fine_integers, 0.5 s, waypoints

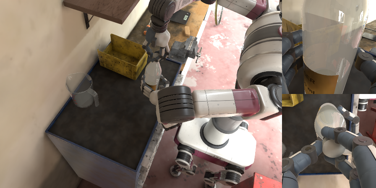R 490 130 279, -1 0 -100, -100 -4 1, 26, tips 0 -16 143, 23 -2 144, 0 28 146, -23 -2 145. L 485 137 131, 64 -77 0, -77 -64 0, 67, tips 0 43 145, 23 -41 146, 0 -42 147, -23 -43 147. Camera 326 771 957, 17 -53 -83, -92 -38 5
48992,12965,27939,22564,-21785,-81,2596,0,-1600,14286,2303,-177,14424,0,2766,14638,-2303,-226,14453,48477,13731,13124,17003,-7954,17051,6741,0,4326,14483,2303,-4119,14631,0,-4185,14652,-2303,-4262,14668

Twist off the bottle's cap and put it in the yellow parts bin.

48716,13252,28419,30271,-8283,14,1115,0,865,12914,2303,-296,14408,0,-645,13138,-2303,-272,14331,48453,13775,13001,17036,-7960,17015,5273,0,2565,14222,2303,-3342,14584,0,-3286,14590,-2303,-3251,14593
